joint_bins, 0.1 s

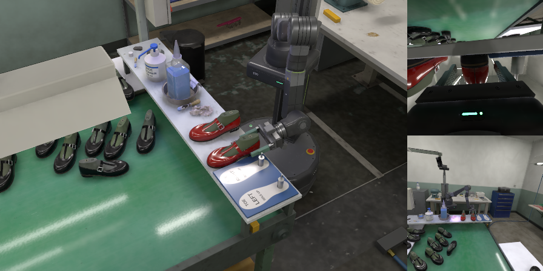R joints -32 69 95 -110 72 -15, 648 164 37, 81 -54 -21, 55 83 0, 88. Torso joints 497. Base. Camera 1737 716 1243, -59 -42 -69, -57 82 -1

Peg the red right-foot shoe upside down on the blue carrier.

130 129 126 126 127 128 205 128 128 128 128
